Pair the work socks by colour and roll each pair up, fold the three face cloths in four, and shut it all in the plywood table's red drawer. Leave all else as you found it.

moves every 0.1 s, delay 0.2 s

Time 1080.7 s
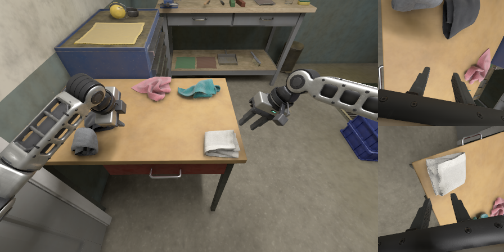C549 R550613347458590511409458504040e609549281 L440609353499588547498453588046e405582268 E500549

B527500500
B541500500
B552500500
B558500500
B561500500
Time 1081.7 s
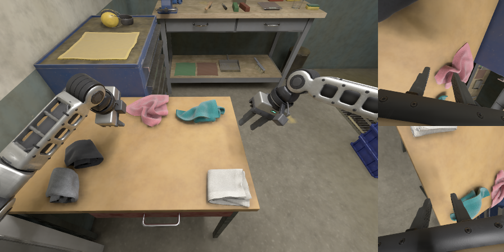C549 R550614347458590510409458504040e609549278 L440609352499589546498454589046e405582265 E500549

hold
hold
hold
hold
hold
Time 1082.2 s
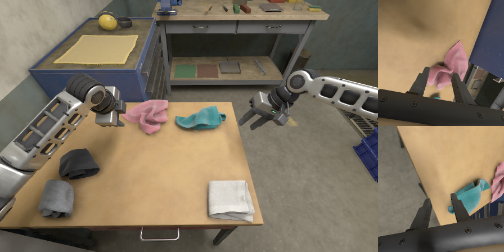C549 R550613347458590511409458504040e609549281 L440609353499588547498453588046e405582268 E500549

hold
hold
R499501501502494496500 L505501502501503500500
R498502501503488493500 L509502504501506500500
R496502502503485492500 L511502505501507501500
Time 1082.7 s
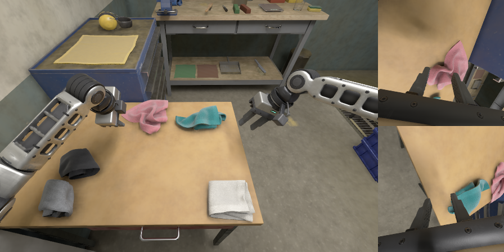C549 R550613347459591511409458503040e609549281 L440609353499588547499453588046e405582268 E500549

R497501502504485491500 L511503505502506501500
R497501502504485491500 L511503505502506500500
R497502501504485491500 L511502504501507500497
R497502502504485491500 L512502505501507501500
R497502503504485491500 L511502505502506501500
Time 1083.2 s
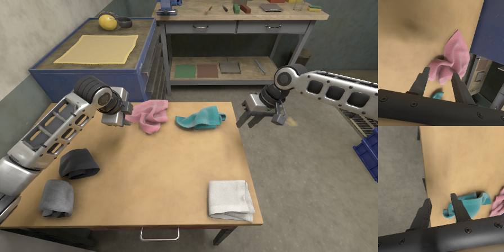C549 R548614348471596507407474475040e605548285 L446611355504587549510451587046e407582269 E500549

R498502503503486491500 L510502505502506500500
R497501502503486492500 L511502504502507500500
R497501502504485492500 L511503504501507501500
R497502502504485491500 L511503505501507501500
R497502503504485491500e491495508 L511502505502506500500
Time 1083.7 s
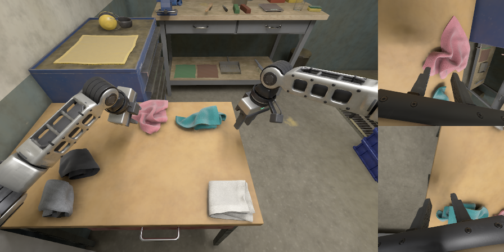C549 R547615349485599508415491449040e600547289 L452612358509586551521448583043e409582271 E500549

R497501503504485491500 L511502505502506500500
R498501503504486492500 L511502504501507501500
R497501503503486492500 L511502504501507501500
R497501503503485491500 L511502504502506500500
R497501503504485491500 L511503505502506500500
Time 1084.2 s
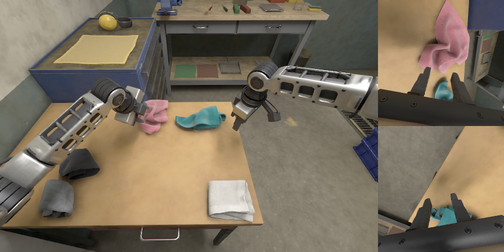C549 R546616351498599513432508427040e596545293 L458613360515585551532447578043e411582273 E500549

R496503502506486494500 L511503505502507500500
R495504502508486497500 L510503504502507500500
R495505502509486498500 L509503504502507500500
R494504502510487498500 L510504504502507500500
R494505502510487498500e505499497 L510505503501507500500
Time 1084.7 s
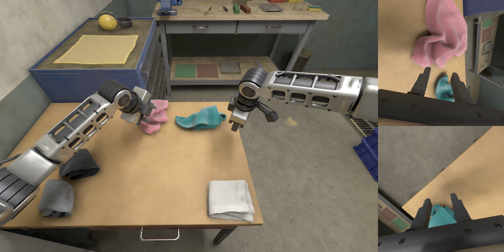C549 R543617352505597525456524414040e594545294 L464615363521583552541444572043e413582275 E500549

R494504503509486498497 L510504503501507499500
R495504503509486498500 L510503504502507499500
R494505502509487498500 L510504504502507500497
R494504502509487498500 L510504504502507500500
R494503502509486498500 L510504504502508500500
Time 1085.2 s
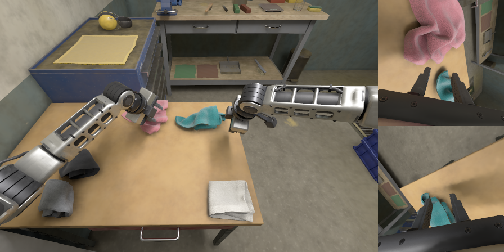C549 R540620353500591542480541411037e596545293 L470617365528581551550442564043e415581276 E500549

R494504502510486498500 L510504504502508500500
R493504501510487498500 L510504503502507500500
R494504501509487498500 L510504503502507499500
R494504502509486498500 L510504504501507499500
R493504502509486498500 L510504504501507500500
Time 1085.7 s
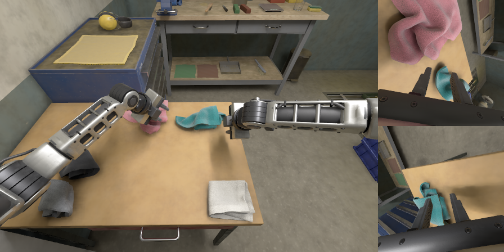C549 R537622354491582556504557418037e599548290 L475619367535579550559440554040e417581278 E500549

R493503501509487498500 L509503503502506500500
L505502502501504500500
R499501500502498500500
L500500500500500500500
R500500500500500500500
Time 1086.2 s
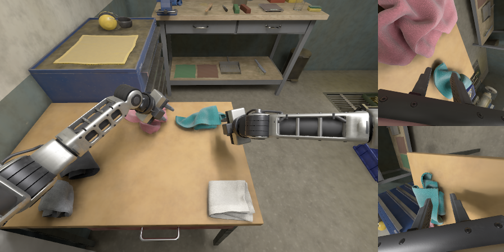C549 R534623355481574564521567429037e601550288 L479621369541578547564439547040e420580280 E500549

L500501500500501500500
L503504504500505502500
L507508507499510504497
L509509508499512505500
L509510508499512506500
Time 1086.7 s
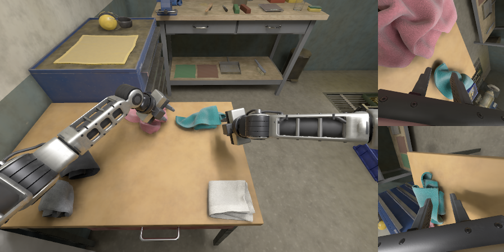C549 R534623355481574564521567429037e601551288 L480622370542579545567440544040e421580281 E500549

R500500500 L508510508498512506500
L508510508498511505500
L507512506499507503500
L507514503500503502500
L506514502500500502500
